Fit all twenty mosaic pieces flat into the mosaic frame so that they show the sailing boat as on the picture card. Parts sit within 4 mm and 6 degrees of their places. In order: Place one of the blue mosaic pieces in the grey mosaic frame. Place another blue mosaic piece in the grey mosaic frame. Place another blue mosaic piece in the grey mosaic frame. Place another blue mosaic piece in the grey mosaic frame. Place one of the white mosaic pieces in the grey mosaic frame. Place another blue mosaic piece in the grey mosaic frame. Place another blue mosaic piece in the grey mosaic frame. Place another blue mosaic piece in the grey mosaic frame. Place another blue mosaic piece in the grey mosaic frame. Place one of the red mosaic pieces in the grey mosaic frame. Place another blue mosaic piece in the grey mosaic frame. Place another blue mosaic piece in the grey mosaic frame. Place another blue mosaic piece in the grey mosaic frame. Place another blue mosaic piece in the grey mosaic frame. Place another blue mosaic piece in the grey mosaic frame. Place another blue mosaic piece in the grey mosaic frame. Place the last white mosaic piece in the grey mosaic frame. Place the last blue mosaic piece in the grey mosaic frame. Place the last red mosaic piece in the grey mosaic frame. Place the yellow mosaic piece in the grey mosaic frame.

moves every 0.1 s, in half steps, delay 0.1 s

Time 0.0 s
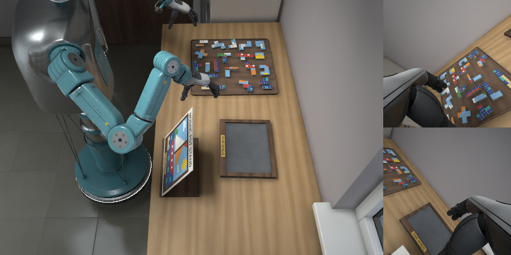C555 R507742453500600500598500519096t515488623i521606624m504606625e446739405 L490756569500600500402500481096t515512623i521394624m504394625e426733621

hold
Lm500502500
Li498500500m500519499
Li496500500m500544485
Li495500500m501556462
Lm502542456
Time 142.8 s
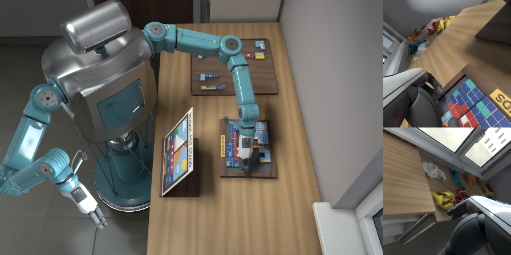C555 R421768353500600500565500424096t515488623i521606624m504606625e348763379 L551816427502600501503499600031t515485608i516421608m506457569e539746518

L500498500502500500500m500500505
hold
hold
L494498517500514500500t500498498i500503499m500500501
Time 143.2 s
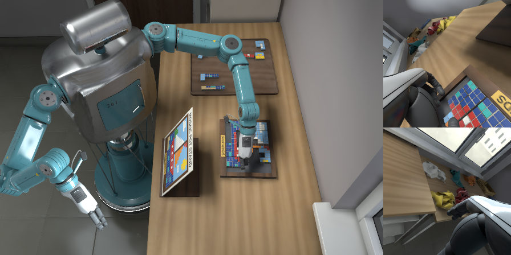C555 R421768353500600500565500424096t515488623i521606624m504606625e348763379 L551816427502600502503498600031t515485608i516421608m506457573e539746517

L489496539500532500500t501492498i500505499
L484496572500558500500t501494499i501505500
L475496599500578502500i501505500
L471498619499586504500t501498500i501505500e496500561
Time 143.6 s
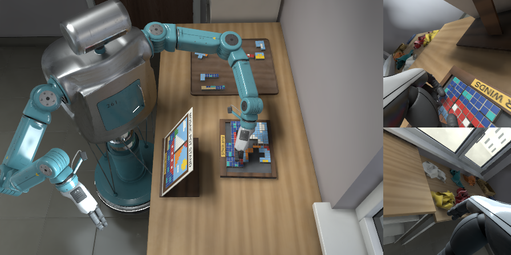C555 R421768353500600500565500424096t515488623i521606624m504606625e348763379 L548815441502600501540498592022t516479606i517427608m506457574e539747527

L469498626501588504500e493494558
L468500630501590504500t500498500e493492550
L466500630502592502500i500501500
L466502630503590503500t500501500
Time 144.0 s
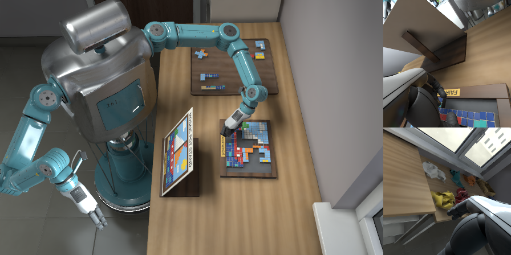C555 R421768353500600500565500424096t515488623i521606624m504606625e348763379 L541815468501600499587499549018t517477607i517430608m506457574e537746539

L468500630503590503500t500499499i500503499m500500499
L468500632504590501500t501499500i500501500m500499500
L468500632502590500500t500498500i500502500
L468502632504590501500i500499501m500500501
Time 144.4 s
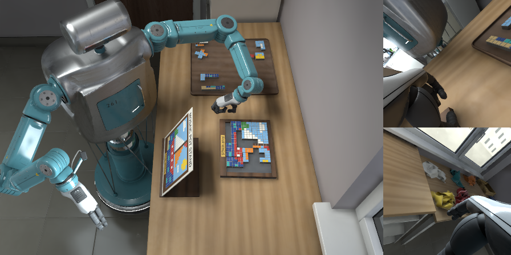C555 R421768353500600500565500424096t515488623i521606624m504606625e348763379 L534814495500600499599499486017t517476606i517432607m506456574e534743550

L468502632504590501500
L468500630502590498500
L468500630502590498500
L468506632504590499500
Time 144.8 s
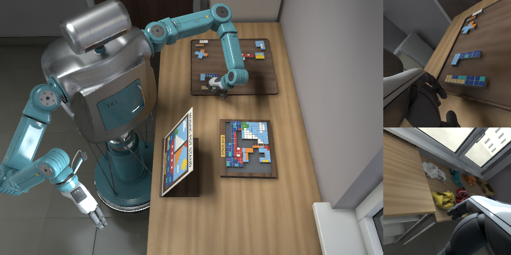C555 R421768353500600500565500424096t515488623i521606624m504606625e348763379 L527815522500600499570499429016t517475606i517431608m506457574e527738564

L470510624504586501500
L479508583502560500500e459474552
L489504541500530500500
L496504518500516500500
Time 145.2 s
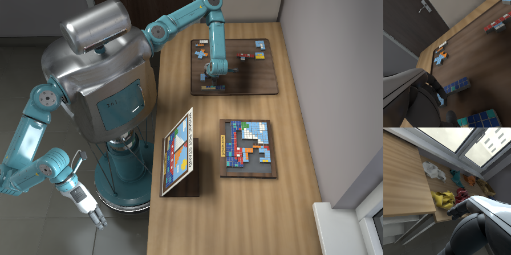C555 R421768353500600500565500424096t515488623i521606624m504606625e348763379 L523816540500600499533499405016t517475606i517431608m506457574e519732575

L496504516502514500500
L496504518502512500500
L496504518500512500500
L496504518500514500500
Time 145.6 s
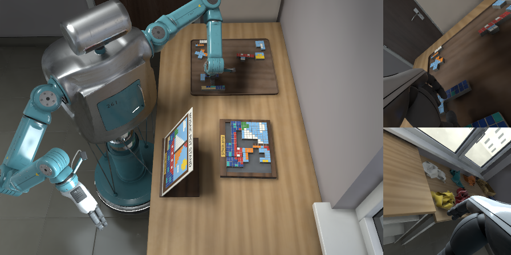C555 R421768353500600500565500424096t515488623i521606624m504606625e348763379 L522817544500600500523500403016t517475606i517431608m506457574e517731576

L495504515500514500500
L495504515500512500500
L496504518500512498500e495484505
L498504520500512498500e504470493
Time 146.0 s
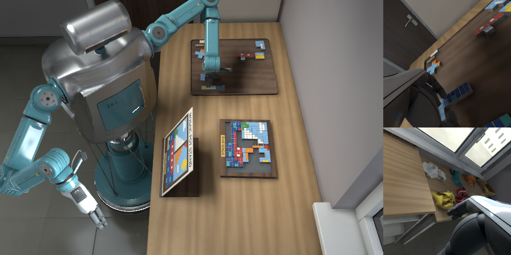C555 R421768353500600500565500424096t515488623i521606624m504606625e348763379 L521818547500600500514500401016t517475606i517431608m506457574e516729578

L496506520500514500500e512458482
L494508519500518500500e516456475
L495508521500522500500e517456471
L496506518500516500500e511472480
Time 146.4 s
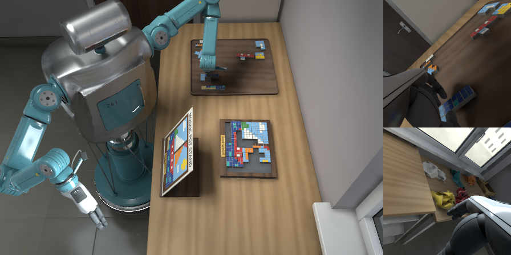C555 R421768353500600500565500424096t515488623i521606624m504606625e348763379 L520819552501600500501500400016t517475606i517431608m506457574e519720573

hold
hold
L498504502
L498510502
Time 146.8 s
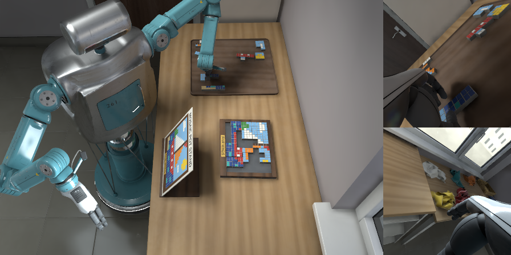C555 R421768353500600500565500424096t515488623i521606624m504606625e348763379 L520820553500600500498500400016t517475606i517431608m506457574e519718572

L498516502
L498518500
L500512500
L500504500
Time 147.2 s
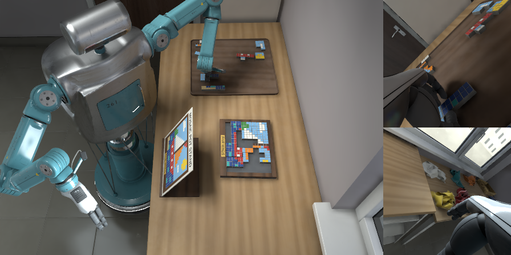C555 R421768353500600500565500424096t515488623i521606624m504606625e348763379 L519823553500600500498500400016t517475606i517431608m506457574e520721572

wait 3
Lt501495500i501505500
hold
Li500505500
Li500505500
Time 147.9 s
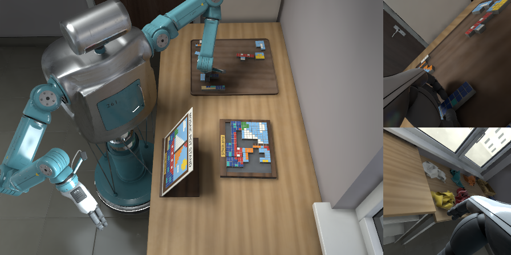C555 R421768353500600500565500424096t515488623i521606624m504606625e348763379 L519823553500600500498500400010t518471606i518436608m506457574e520721572

Lt500503500i500501500
Lt500500499i501503498m500500499
Lt500495497i501506496m500500497
Lt500492497i501508496
Lm500500497
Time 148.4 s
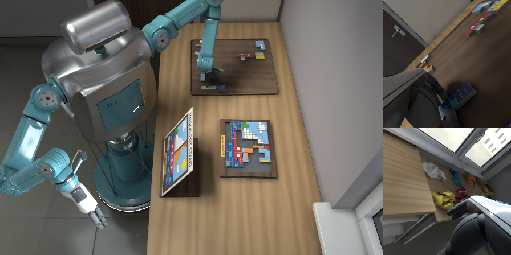C555 R421768353500600500565500424096t515488623i521606624m504606625e348763379 L519823553500600500498500400009t518471606i518438607m506457573e520721572

L500496500t501492497i502509496m500500497
L500482500m500500497
L500460500m500500497
L502450490500492500500m500500497e491454496
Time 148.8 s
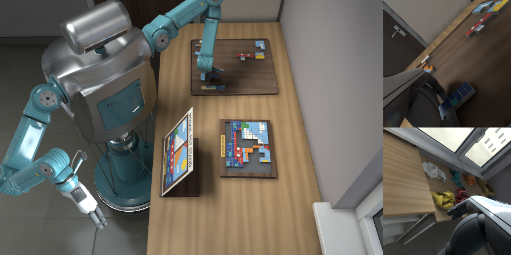C555 R421768353500600500565500424096t515488623i521606624m504606625e348763379 L519821553500600500498500400008t518470607i518437608m507457569e519718572

L505456477500480500500e497474493
L513470450500460500500t499493496m500500497e509518496
L521482419500440500500e522572495
L524490393500426502500
